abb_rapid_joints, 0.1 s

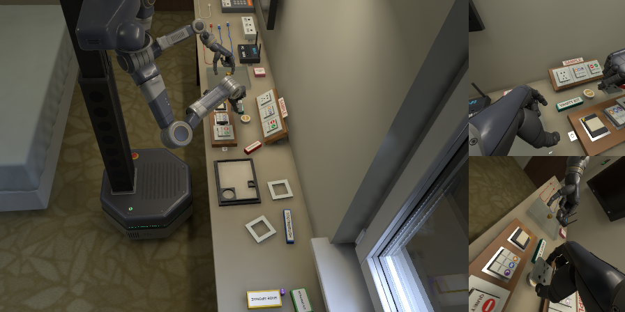R joints 50 47 -90 95 64 -57 -51, 466 -69 110, 26 -2 -96, 10 100 0, 29, tips 15 17 124, 15 76 125, 6 46 63, -10 42 56, -22 41 51. L joints 59 -5 -41 110 34 -77 -7, 429 150 125, 0 -53 -85, -100 0 0, 40, tips 15 -9 125, 15 -84 125, 6 -44 74, -10 -40 66, -21 -39 60. Torso joints 627. Base. Camera 255 -1356 1327, 11 63 -77, 99 -10 6
T_ROB_R: MoveAbsJ [50.5,47.4,-90.1,94.9,63.9,-56.7,-50.8], vmax, fine, tool0;
T_ROB_R: g_MoveTo 29.1;
T_ROB_R: Set_thumb [15.3,16.8,124.2];
T_ROB_R: Set_index [14.9,76.2,125.3];
T_ROB_R: Set_middle [6.1,45.5,62.5];
T_ROB_R: Set_ring [-10.0,42.2,56.1];
T_ROB_R: Set_little [-21.8,41.5,50.6];
T_ROB_L: MoveAbsJ [59.2,-5.5,-41.5,110.3,33.9,-76.6,-6.8], vmax, fine, tool0;
T_ROB_L: g_MoveTo 39.9;
T_ROB_L: Set_thumb [14.7,-9.1,124.6];
T_ROB_L: Set_index [14.7,-84.5,125.3];
T_ROB_L: Set_middle [6.1,-43.5,74.0];
T_ROB_L: Set_ring [-9.7,-40.2,65.8];
T_ROB_L: Set_little [-21.5,-38.8,59.7];
Set_torso [627.0];
Set_base [0.0,0.0,0.0];

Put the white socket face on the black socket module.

T_ROB_R: MoveAbsJ [48.1,49.6,-89.5,92.2,72.7,-58.6,-62.0], vmax, fine, tool0;
T_ROB_R: g_MoveTo 13.9;
T_ROB_R: Set_thumb [16.6,33.5,121.5];
T_ROB_R: Set_index [16.9,58.3,122.1];
T_ROB_R: Set_middle [6.1,45.2,62.9];
T_ROB_R: Set_ring [-10.4,41.6,56.8];
T_ROB_R: Set_little [-21.3,41.0,50.9];
T_ROB_L: Set_thumb [14.7,-9.2,124.6];
T_ROB_L: Set_index [14.7,-84.3,125.3];
T_ROB_L: Set_middle [6.1,-43.7,73.3];
T_ROB_L: Set_ring [-9.8,-40.2,65.9];
T_ROB_L: Set_little [-21.0,-38.8,59.5];
